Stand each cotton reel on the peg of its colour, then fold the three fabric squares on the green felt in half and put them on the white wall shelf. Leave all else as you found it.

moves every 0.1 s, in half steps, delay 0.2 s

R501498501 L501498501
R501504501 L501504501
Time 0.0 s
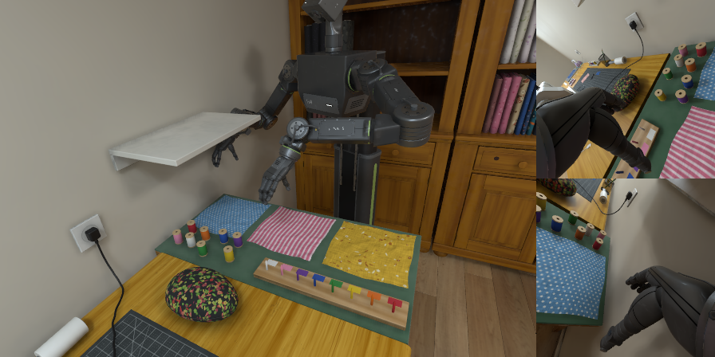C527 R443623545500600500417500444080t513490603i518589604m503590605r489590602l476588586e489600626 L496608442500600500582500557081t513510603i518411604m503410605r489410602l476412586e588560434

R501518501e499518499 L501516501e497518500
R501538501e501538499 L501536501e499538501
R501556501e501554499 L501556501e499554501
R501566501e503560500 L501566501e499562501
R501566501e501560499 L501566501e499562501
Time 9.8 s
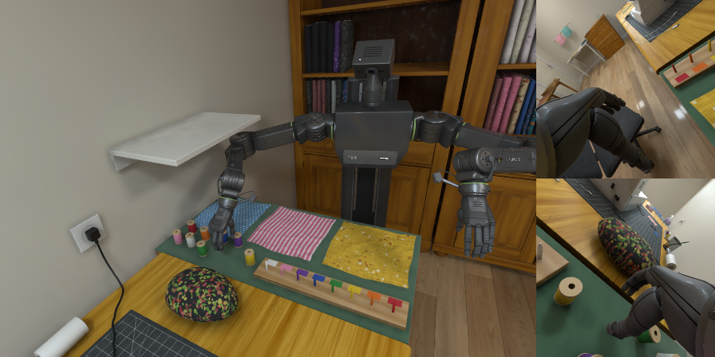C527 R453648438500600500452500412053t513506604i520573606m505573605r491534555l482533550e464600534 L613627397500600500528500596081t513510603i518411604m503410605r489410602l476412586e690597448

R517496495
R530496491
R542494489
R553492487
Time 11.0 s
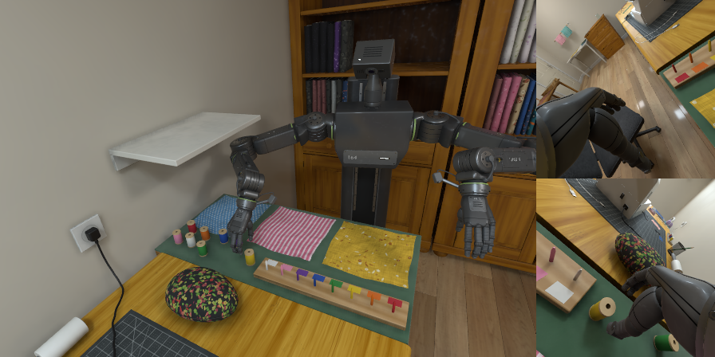C527 R469648433500600500452500412053t513506604i520573606m505573605r491534555l482533550e465604528 L613627397500600500528500596081t513510603i518411604m503410605r489410602l476412586e690597448

R504536502
hold
hold
hold
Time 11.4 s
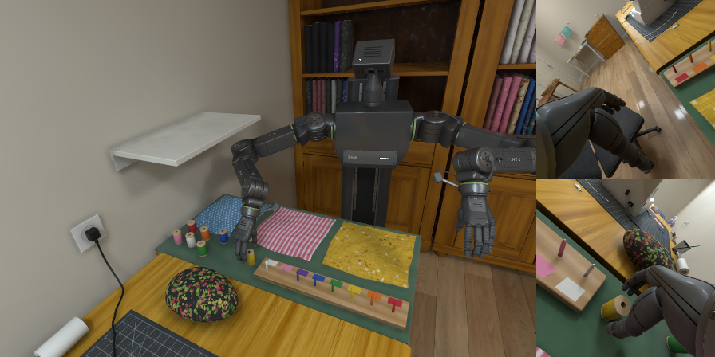C527 R471656432500600500452500412053t513506604i520573606m505573605r491534555l482533550e466607527 L613627397500600500528500596081t513510603i518411604m503410605r489410602l476412586e690597448

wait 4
R500498503
hold
hold
hold
Rt500503500i500498500m500497500
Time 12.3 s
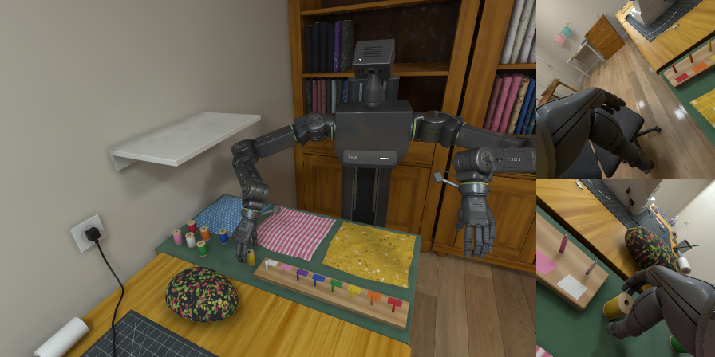C527 R471657432500600500452500412053t513506604i520573606m505573605r491534555l482533550e466607527 L613627397500600500528500596081t513510603i518411604m503410605r489410602l476412586e690597448

Rt500505500i500496500m500495500
Ri500496500m500495500
Rt500505500i500495500m500495500
Rt500504500i500496500m500495500
Rt500504500i500495500m500495500
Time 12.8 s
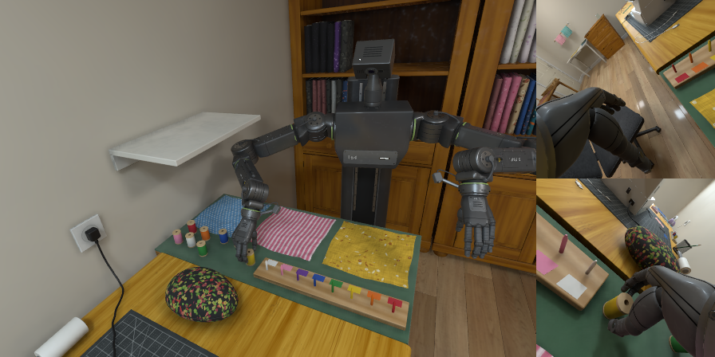C527 R471657432500600500452500412045t513511604i520569606m505568605r491534555l482533550e466607527 L613627397500600500528500596081t513510603i518411604m503410605r489410602l476412586e690597448

Rt500504500i500495500m500495500
Rt500504500i500495500m500495500
Rt500504500i500494500m500495500
Rt500504500i500494500m500495500
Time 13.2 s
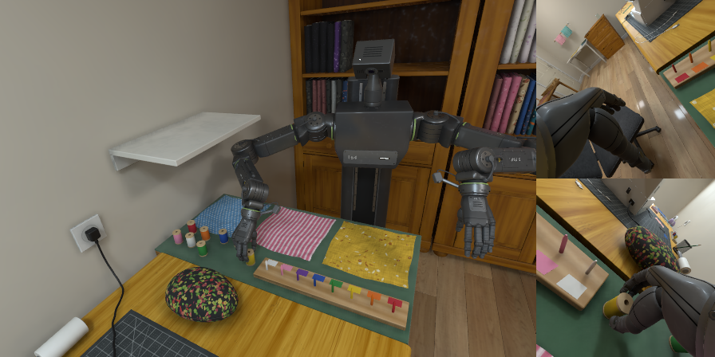C527 R471657432500600500452500412034t513515605i520563606m505562605r491534555l482533550e466607527 L613627397500600500528500596081t513510603i518411604m503410605r489410602l476412586e690597448

Rt500504500i500494500m500495500
Rt499500500i500494500m500499500
Rt500504499i500498499m500498499
R501498501t501510498i500497499m500496498r500500499l500500499
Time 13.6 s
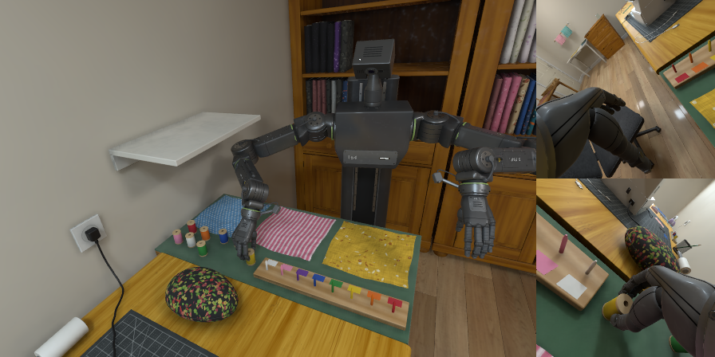C527 R471657432500600500452500412026t513518605i520557606m505557606r491534555l482533550e466607527 L613627397500600500528500596081t513510603i518411604m503410605r489410602l476412586e690597448

Rt501513497i500497498m500495498r500500497l501500498
Ri499496499
Ri499494499m500494499l501500498
Rm500494498r500500498l501500498
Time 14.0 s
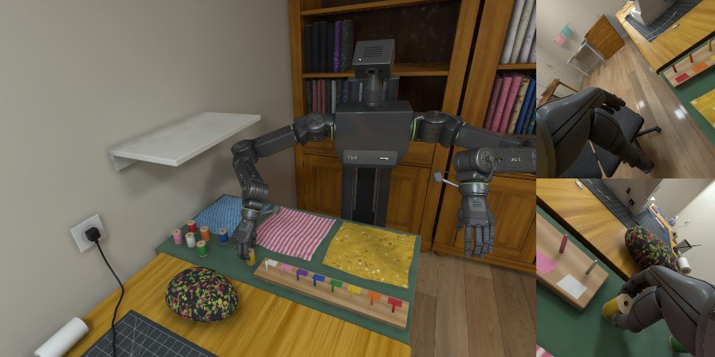C527 R471657432500600500452500412025t513519604i520557605m505557605r491534554l482533549e466607527 L613627397500600500528500596081t513510603i518411604m503410605r489410602l476412586e690597448

Rr500500498
Rr500500498l500500498
hold
R501496501t501511498r500500498l500500498
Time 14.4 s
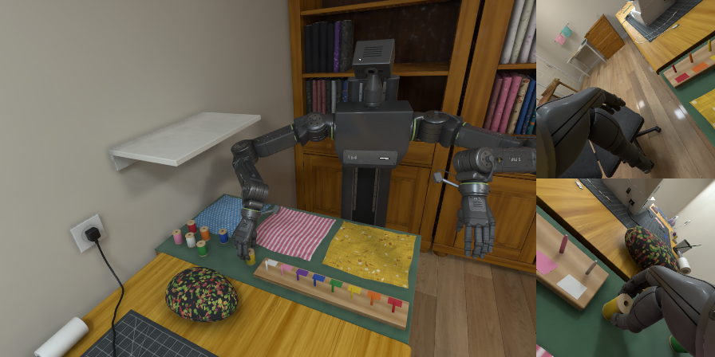C527 R471657432500600500452500412024t513519604i520556606m505557605r492534551l483533546e466607527 L613627397500600500528500596081t513510603i518411604m503410605r489410602l476412586e690597448

R501490501
R501480501
R501466501r500501498l500501499
R501452501
R501436501
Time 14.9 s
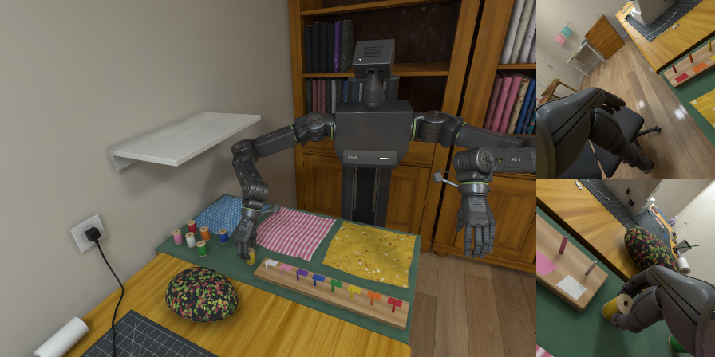C527 R471656432500600500452500412024t513519604i520556606m505556605r492533549l482533544e466607527 L613627397500600500528500596081t513510603i518411604m503410605r489410602l476412586e690597448

R507422499
R525418488500498500500
R546424474501494501500e505488455
R570444458500492500500e508486438
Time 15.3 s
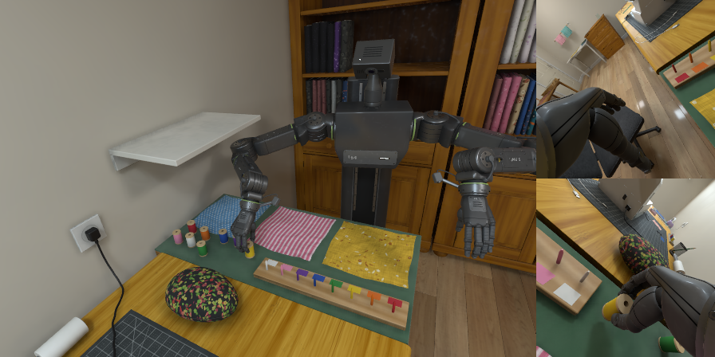C527 R471647432500600500452500412024t513519604i520556606m505556605r492534548l482534544e466605527 L613627397500600500528500596081t513510603i518411604m503410605r489410602l476412586e690597448

R589466446500490500500e513482423
R600484441500488500500e516476417
R605494436500488500500t502512497r500501499l500501499e522470409
R606496435500486500500e527464408
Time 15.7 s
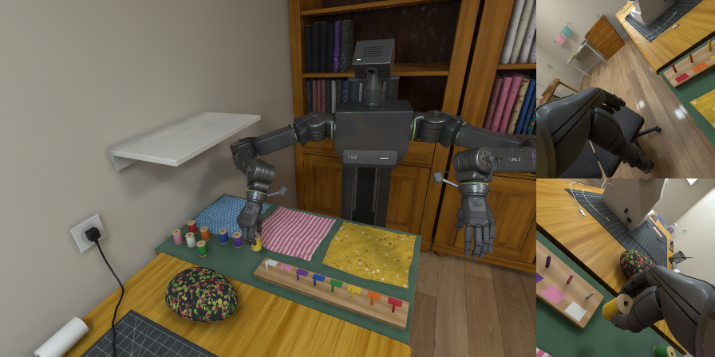C527 R479638427500600500455500411024t513519604i520556606m505556605r492534548l482534543e467603520 L613627397500600500528500596081t513510603i518411604m503410605r489410602l476412586e690597448

R606498435500486500500t502514497i499494498m500494498e531462409
R605498436500488500500t501512498r499501500e538466408
R606498438500488500500t501513497i499493498e545468407
R606496438499488501500t501512497i499494498e549472411
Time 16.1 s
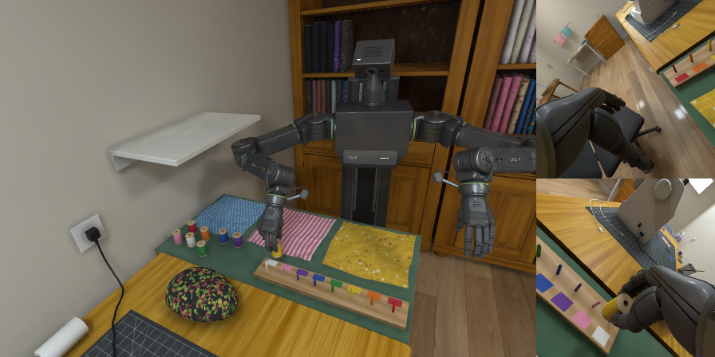C527 R495637417500600500461500408024t514519604i520556606m505556605r492535547l482535543e470598506 L613627397500600500528500596081t513510603i518411604m503410605r489410602l476412586e690597448

R606496438499488501500t501511498i499495499m499495499e555480415
R606496435497486500500t501512497i499494498m499495498e563486412
R605498436499488499500t501511498
R605500436499488499500t501512497m500494498
